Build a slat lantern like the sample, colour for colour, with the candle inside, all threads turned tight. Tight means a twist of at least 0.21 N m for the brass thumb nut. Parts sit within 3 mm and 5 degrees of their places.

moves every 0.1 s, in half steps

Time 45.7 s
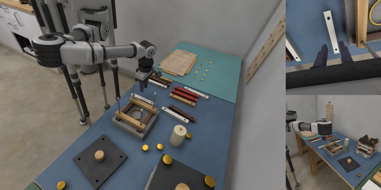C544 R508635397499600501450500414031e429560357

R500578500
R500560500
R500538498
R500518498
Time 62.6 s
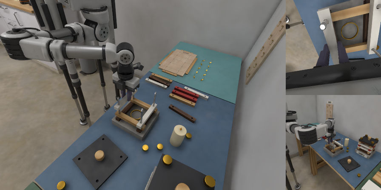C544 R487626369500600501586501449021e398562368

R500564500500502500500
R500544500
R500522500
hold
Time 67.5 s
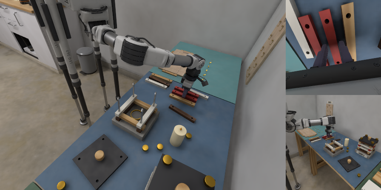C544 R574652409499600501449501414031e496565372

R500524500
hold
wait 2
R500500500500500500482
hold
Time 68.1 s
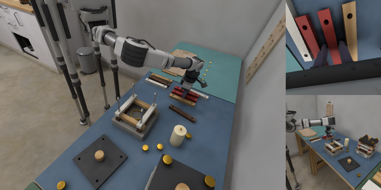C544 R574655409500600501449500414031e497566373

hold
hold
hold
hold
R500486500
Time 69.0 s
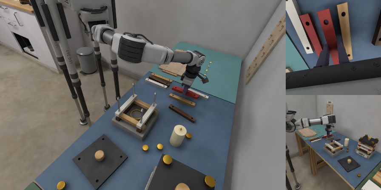C544 R571644407500600501449501414021e493560371

R435412468
R423422462
R419426460
R416432458
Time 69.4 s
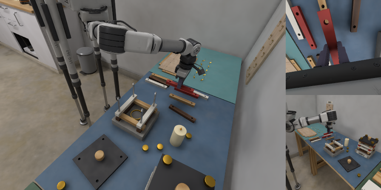C544 R557627400500600501449501414021e477549364

R414436455e402464478
R410442455e397468484
R408446455e391492481
R406448453e391508483
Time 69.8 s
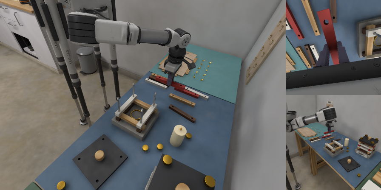C544 R540615391500600501449501414021e456543361

R406452451e390506491
R408460453e393494502
R412466457498500502500e399492508
R423476462e412494512
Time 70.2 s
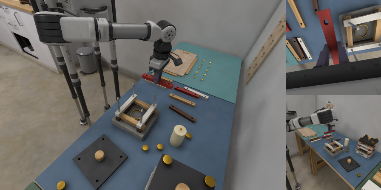C544 R521607382500600501449501414021e434543360

R441488470
R462494480
R483498492
R496500498
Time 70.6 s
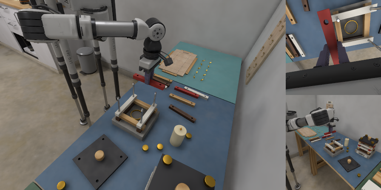C544 R512605378500600500449500414021e424542362

hold
hold
R491500489
R480502480
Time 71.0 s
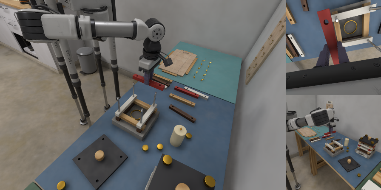C544 R512605377499600500449500414021e424543362

R476504476
R482506482
R489508489
R496512496
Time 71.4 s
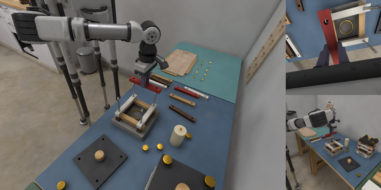C544 R508606374500600501449500414021e419544363

R500516500
R500522502
R500532500500500500490
R500544500
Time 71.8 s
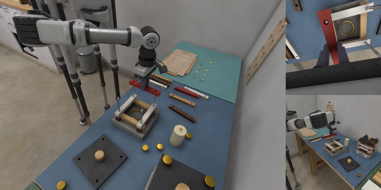C544 R508611374499600500449500414021e419546362

R500560500
R500570500
R500572500
R500564500
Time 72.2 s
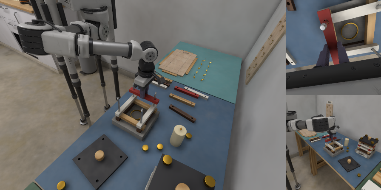C544 R508625374499600501449500414021e420551360

R500550500
R500536500
R500520502
R500506500
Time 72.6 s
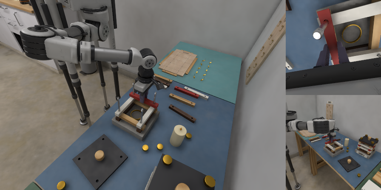C544 R508631374500600500449500414021e421555359

hold
hold
R500504500500500500510
R500504500500500500506
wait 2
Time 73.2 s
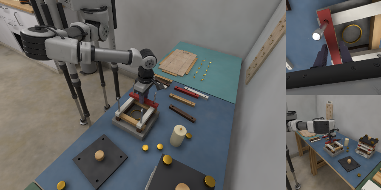C544 R508631374500600501449500414031e421555359

R500488502
R502464502
R519448512
R549448529
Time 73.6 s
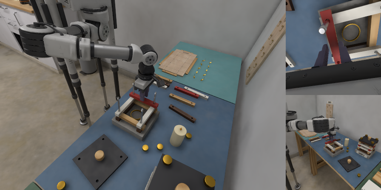C544 R509626375500600501449500414027e422552360

R578462548
R593480555
R597494560e615502491
R597506560e615514495
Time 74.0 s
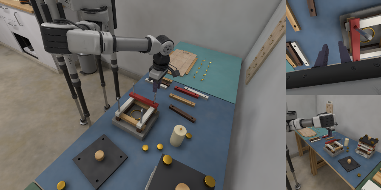C544 R526621385499600500449500414027e442550358

R597514560e612514503
R595518559
R595522559
R595524559
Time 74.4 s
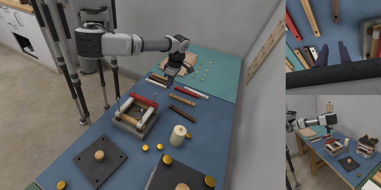C544 R545624396499600500449500414027e465552360

R593530557502500498500
R593534557
R589540555
R587544555
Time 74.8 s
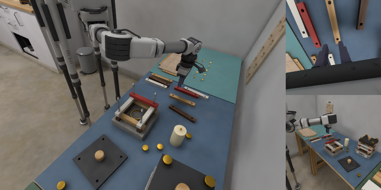C544 R564631408499600501449500414027e485557367

R580550550
R570554543
R551554531
R530548519
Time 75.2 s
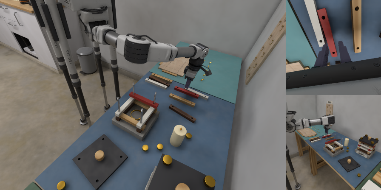C544 R578641417499600501449500414027e500564375

R513534507
R506516503
R502504500
R500500500
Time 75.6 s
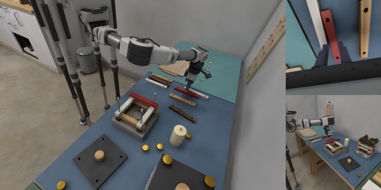C544 R580646418500600501449500414027e502567377

hold
R496500500
R483504508
R466510519
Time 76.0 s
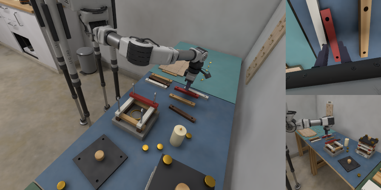C544 R579646418500600501449501414027e501567376

R455516528
R453518530
R466524521
R481528508
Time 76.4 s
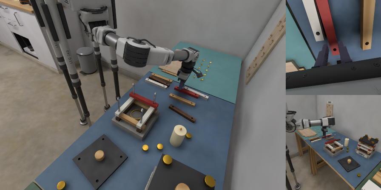C544 R570650423500600501449500414027e499567374

R496526500
R505520494
R511514487
R514510483
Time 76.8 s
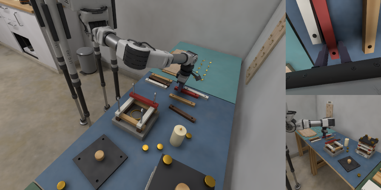C544 R570654423500600501449501414027e499570374

R520504482
R524500482
R528500481
R526500480
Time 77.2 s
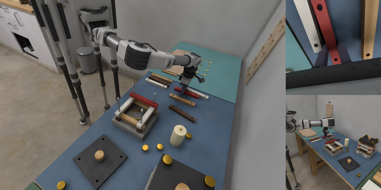C544 R575655419500600501449500414027e500571375

R526500482
R523500486
R515500491
R507500495
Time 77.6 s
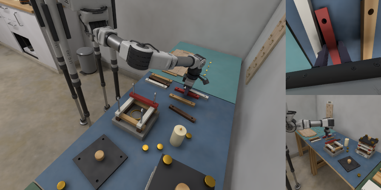C544 R579655416499600501449501414027e502571377

hold
hold
hold
R500500500500500500486
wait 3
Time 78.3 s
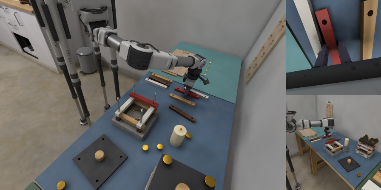C544 R579655416500600501449501414021e502571377

hold
hold
R500486500
R498462500
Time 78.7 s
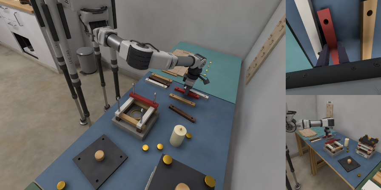C544 R579653416500600501449501414021e502571376

R489434493
R474414479
R457406466
R442410454e432452459
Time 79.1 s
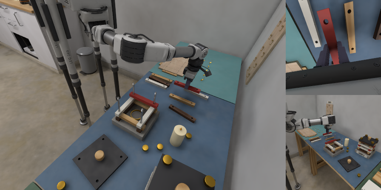C544 R573636411500600501449501414021e496562372

R431420445e424458458
R425428441
R422436438
R418440438
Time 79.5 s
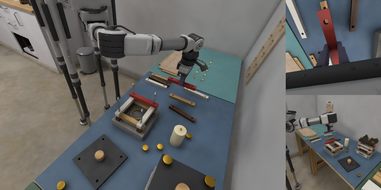C544 R558622399500600501449501414021e479554364

R416444436
R414448433
R414452433
R414456433
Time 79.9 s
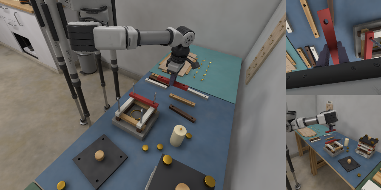C544 R541612386500600501449501414021e458548359

R412458431498500502500
R410460429
R410464431
R408470431
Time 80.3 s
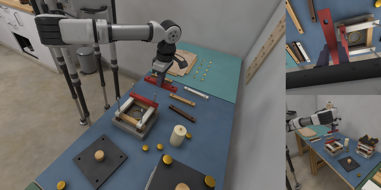C544 R524604372500600500449500414021e437544359

R408474429e402506513
R407478427
R410488431
R416502436
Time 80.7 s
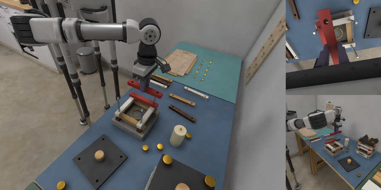C544 R505600358500600501449501414021e418546363

R435514449
R457526466
R478526482
R491516493
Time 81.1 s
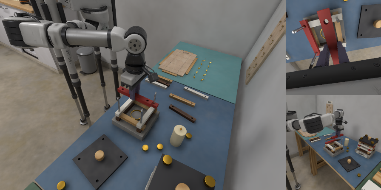C544 R497605352500600501449501414021e409549365

hold
hold
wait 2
R491500491
R480502482
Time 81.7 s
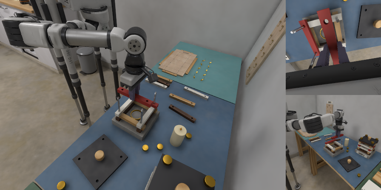C544 R497605352500600501449500414021e408549365

R476504480
R479506484
R489508491
R496512496
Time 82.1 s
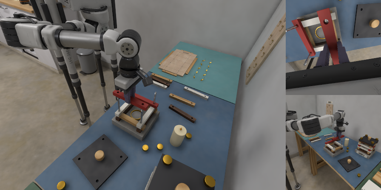C544 R493606348500600501449500414021e405550366

R500516498
R500522500
R500532500
R500544500
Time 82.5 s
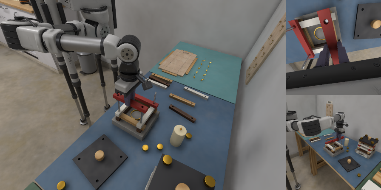C544 R493610348500600501449500414021e405552366

R500560500
R500570500
R500572502
R500564500
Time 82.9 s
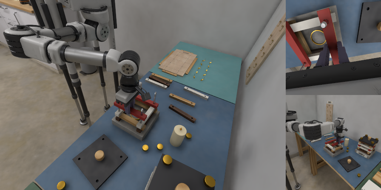C544 R493623348500600501449501414021e405558365

R500550500
R500536500
R500520500
hold
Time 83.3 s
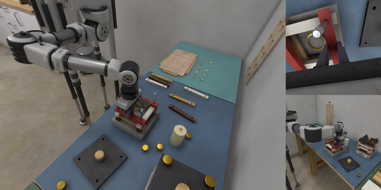C544 R493631349500600501449501414021e405562364

hold
R500504500500500500510
R500504500500500500508
hold
hold
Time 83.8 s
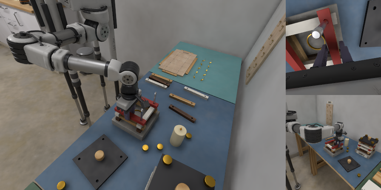C544 R493632348500600501449501414031e405562364

hold
hold
R500486502
R502464502
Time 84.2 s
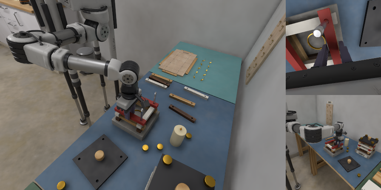C544 R493630349500600501449501414029e405562364

R510450521
R523450552
R536462582
R543478597e535486487
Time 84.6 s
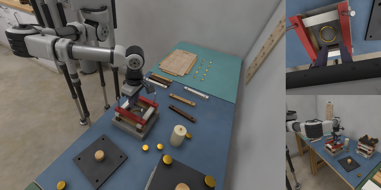C544 R498621360500600500449500414029e407556364

R544492603e548496483
R544502605
R546508603
R546514603
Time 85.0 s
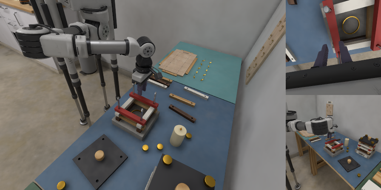C544 R507622381500600500449500414029e418555360

R544516603
R544520603
R544522603
R544524603
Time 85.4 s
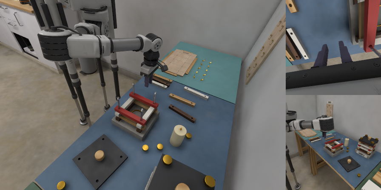C544 R515625401499600500449500414029e436554357

R545528601
R545532599
R543536599502498498500e615526511
R541540596e613532517
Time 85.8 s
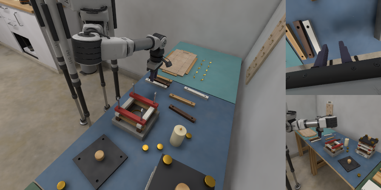C544 R524632421499600500449500414029e459557358

R538546590
R534552580
R526552561
R516548538
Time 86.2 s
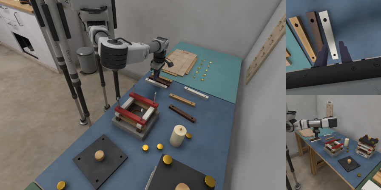C544 R530642435499600500450500414029e479563363

R508534517
hold
hold
hold
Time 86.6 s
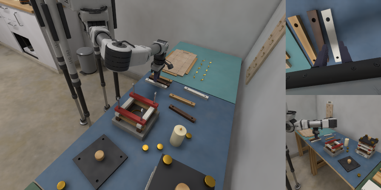C544 R531645437500600501450500414029e482566364

R500500500
R500502500
R500514498
R500528498500502500500
R500532498
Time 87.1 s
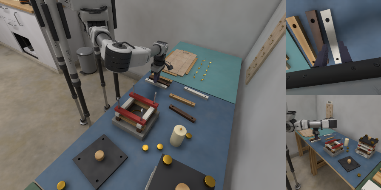C544 R531648436500600501449500414029e482567364

R500530500
R500526500
R500522500
R500514498
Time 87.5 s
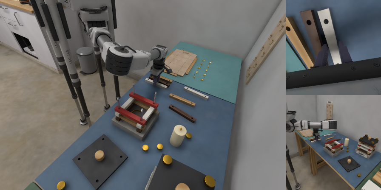C544 R531653436500600501449501414029e483570364

hold
hold
hold
R502500500500500500484
hold
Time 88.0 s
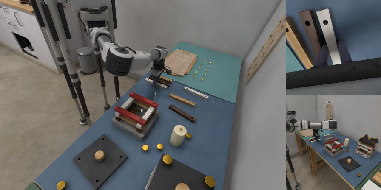C544 R531654436500600501449500414029e483571364

hold
hold
hold
hold
R500486500500498500500
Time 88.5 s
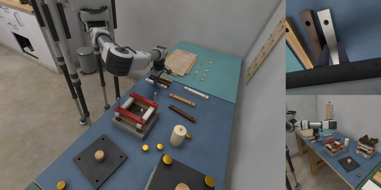C544 R531654436500600501449500414021e483571364

R498462500500496500500
R498432498500488500500
R497408494500476500500
R497396488500466500500
